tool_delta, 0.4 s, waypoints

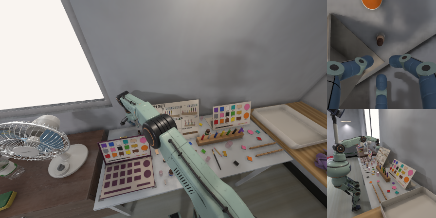R -200 629 538, 11 99 9, -49 -3 87, 29, tips 0 -23 146, 19 11 147, -19 11 147. Base. Camera 730, 0 67 75, 100 0 0

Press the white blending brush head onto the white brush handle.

R506498545499500500501t500500500i501500500m499501500
